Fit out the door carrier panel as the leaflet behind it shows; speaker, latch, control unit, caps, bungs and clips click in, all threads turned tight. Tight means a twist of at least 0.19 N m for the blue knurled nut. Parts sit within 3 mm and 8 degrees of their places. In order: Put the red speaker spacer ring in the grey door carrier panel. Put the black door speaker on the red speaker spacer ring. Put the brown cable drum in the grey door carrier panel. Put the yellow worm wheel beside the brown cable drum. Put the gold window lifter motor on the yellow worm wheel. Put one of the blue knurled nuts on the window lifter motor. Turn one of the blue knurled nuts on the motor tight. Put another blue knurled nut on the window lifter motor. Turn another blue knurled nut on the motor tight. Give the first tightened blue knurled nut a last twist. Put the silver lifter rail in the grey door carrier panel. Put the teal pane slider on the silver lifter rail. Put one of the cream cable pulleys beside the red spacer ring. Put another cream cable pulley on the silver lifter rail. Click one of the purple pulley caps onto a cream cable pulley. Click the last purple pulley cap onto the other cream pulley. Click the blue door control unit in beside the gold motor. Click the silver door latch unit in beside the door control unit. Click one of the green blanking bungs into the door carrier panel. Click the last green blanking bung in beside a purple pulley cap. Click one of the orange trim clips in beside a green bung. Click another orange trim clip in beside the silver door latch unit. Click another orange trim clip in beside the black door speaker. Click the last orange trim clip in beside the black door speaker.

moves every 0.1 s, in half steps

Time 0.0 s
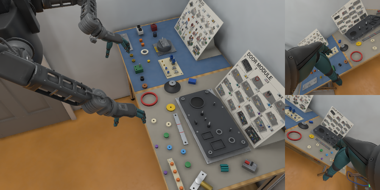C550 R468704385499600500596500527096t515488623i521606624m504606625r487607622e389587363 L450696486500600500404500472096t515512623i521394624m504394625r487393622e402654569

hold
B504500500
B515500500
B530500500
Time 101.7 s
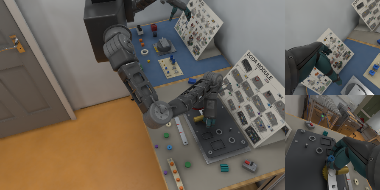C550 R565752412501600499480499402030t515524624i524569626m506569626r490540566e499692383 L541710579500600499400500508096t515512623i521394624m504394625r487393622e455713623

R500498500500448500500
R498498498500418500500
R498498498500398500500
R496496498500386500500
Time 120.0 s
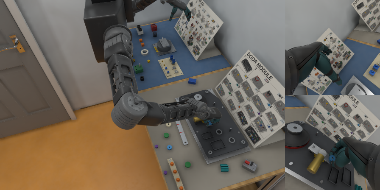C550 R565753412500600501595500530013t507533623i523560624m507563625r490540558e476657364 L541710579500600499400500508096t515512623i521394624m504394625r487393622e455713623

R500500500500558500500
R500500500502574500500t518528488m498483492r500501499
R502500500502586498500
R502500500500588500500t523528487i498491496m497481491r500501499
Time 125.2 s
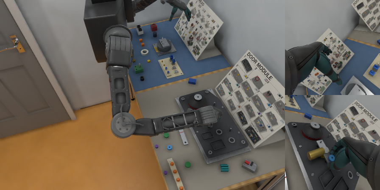C550 R565753411500600502562499578031t515524624i524570625m506569625r490540566e466692372 L541710579500600499400500508096t515512623i521394624m504394625r487393622e455713623

Rt500504500m500495500
Rt500504500m500495500
R500502500t500504500m500495500
Rt500504500m500499500
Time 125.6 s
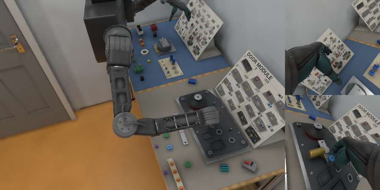C550 R565753412500600501558499581023t515529624i524570625m506564626r490540566e467692372 L541710579500600499400500508096t515512623i521394624m504394625r487393622e455713623

R500502500500504500500t500504500m500501500
R498502500500518500500t499500500i500499500m500498499
R498502500500536500500t500508498i499495499m500493498r500500498
R498500502500558500500t501513496i499492499m500491497r500500497e462502500
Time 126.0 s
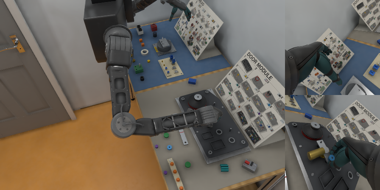C550 R565753411500600501568499573020t515531624i524569625m506563625r490540566e465691371 L541710579500600499400500508096t515512623i521394624m504394625r487393622e455713623

R498500502500572500500t502515495i499493498m500491496
R498500504502580500500t503517494i499494498m499490496r500500497e455534521
R498500504502582498500t505519493i499494498m499488495r500500497
R500500504500584498500t508522492i499494498m499486494
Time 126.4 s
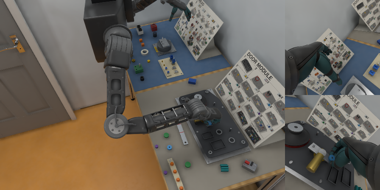C550 R565753412500600502596499529015t509533623i523563624m506563625r490540562e456697375 L541710579500600499400500508096t515512623i521394624m504394625r487393622e455713623

R500500504500582500500t511525490i499493498m499484493r500500497
R500500506500570500500t513526489i498491497m499483492
R502498504500554500500t516526489r500501497
R502498502500532500500
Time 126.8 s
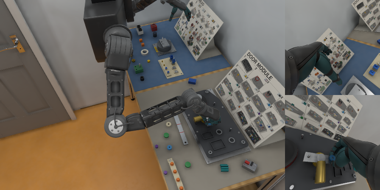C550 R565753412501600501598499482013t507534622i524562624m505562625r490540559e454710386 L541710579500600499400500508096t515512623i521394624m504394625r487393622e455713623

Rt517527489r500501498
hold
Rt517527488r500501499
R502500504500498500500t513521492i499493498m500488494
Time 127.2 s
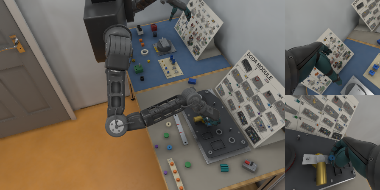C550 R565753412501600501597499476013t508534623i523563624m505562625r490541557e454712387 L541710579500600499400500508096t515512623i521394624m504394625r487393622e455713623

R502498502500486502500t505507498i500498499m500496498
R502498500498474504500t500499500i500501500m500501500r500499501
R502498500498466502500t500497500i500503500m500503500
R500498500500464500500t500496500i500505500m500505500
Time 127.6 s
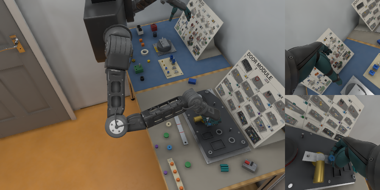C550 R565753412500600500600500491018t508531623i524564624m506563625r490541557e455708383 L541710579500600499400500508096t515512623i521394624m504394625r487393622e455713623

R500498500502468500500t504489500i500511501m500511500r500499504
R500496500500476500500t506489501i500508501m500508500r500499506
R500498500500488500500t506493501i500503501
R500500500m501501500r500500505
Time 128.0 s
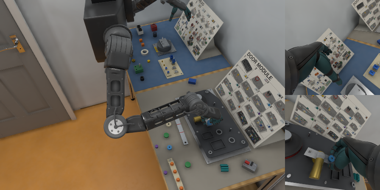C550 R565752412500600500600500509037t513521624i524573625m506572625r490540563e455703379 L541710579500600499400500508096t515512623i521394624m504394625r487393622e455713623

hold
hold
R492480496r500500501
R479464491500498500500
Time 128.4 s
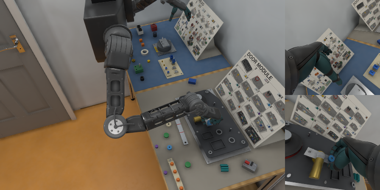C550 R565751412500600501600500509036t514521624i524572625m507572625r490540565e455702379 L541710579500600499400500508096t515512623i521394624m504394625r487393622e455713623

R455466479
R432482468
R411504459t501500500
R405520455
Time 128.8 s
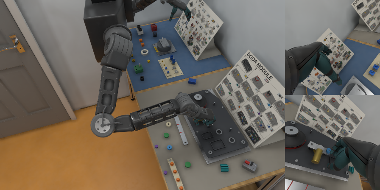C550 R552747406500600501600500510036t514521624i524572625m507572625r490540566e441699379 L541710579500600499400500508096t515512623i521394624m504394625r487393622e455713623

R401532454
R403536454e395504560
R403540454500498502500e401526586
R403542456e414538603
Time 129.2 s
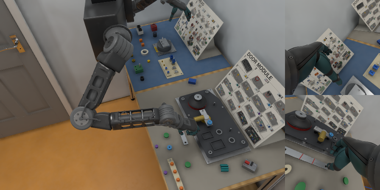C550 R533754396500600501600500510036t515521624i524572625m507572625r490540566e419699391 L541710579500600499400500508096t515512623i521394624m504394625r487393622e455713623

R405546455e428534606
R411546457e446532605
R432542468e469530586
R455534481e486524563
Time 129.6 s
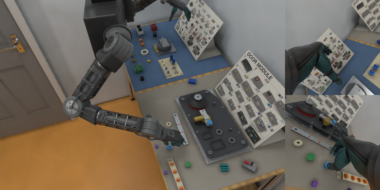C550 R515763388500600501599500510036t515521624i524572625m507572625r490540566e407706411 L541710579500600499400500508096t515512623i521394624m504394625r487393622e455713623

R477520489e496516532
hold
R500502498
hold
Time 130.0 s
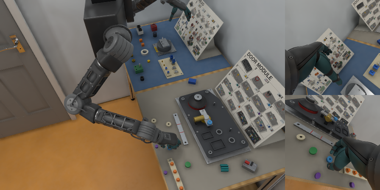C550 R512765387500600501599500511036t515521624i524572625m507572625r490540566e407708416 L541710579500600499400500508096t515512623i521394624m504394625r487393622e455713623

hold
R502508502
R502516502t500504500i500496500m500495500
R502520502
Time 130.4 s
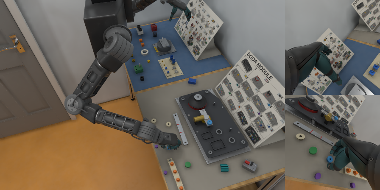C550 R513767387500600501599500510035t515522624i524571625m507572625r490540566e407708416 L541710579500600499400500508096t515512623i521394624m504394625r487393622e455713623

R500518500i500496500
R500512500498498500500t500503500i500496500m500495500
Rt500503500i500496500
R500500500500500500500i500496500m500495500
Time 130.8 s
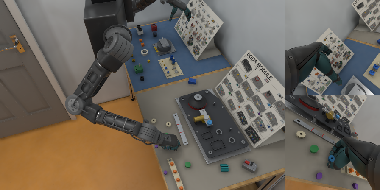C550 R513769387500600500599500511024t515526624i524566625m507565625r490540566e408709416 L541710579500600499400500508096t515512623i521394624m504394625r487393622e455713623

Rt500503500i500496500m500495500
Rt500503500i500496500m500495500
Rt500504500i500496500m500495500
R500496500t500499500i500496500m500501500
